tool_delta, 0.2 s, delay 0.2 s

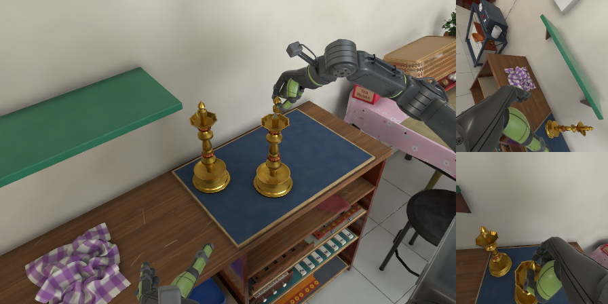R 94 534 774, -49 86 -14, -18 6 98, 5, tips 18 32 107, 18 60 108, 6 45 63, -10 43 56, -22 41 51. L -117 510 313, 6 24 97, 91 -41 4, 96, tips 15 12 123, 21 -106 124, 4 -106 125, -13 -107 122, -28 -104 102. Base. Camera 841, -4 66 75, 100 6 0

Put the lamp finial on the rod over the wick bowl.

R500500509500500500495t502515492i504483490m500500500r500500500l500500500 L500501500500500500500
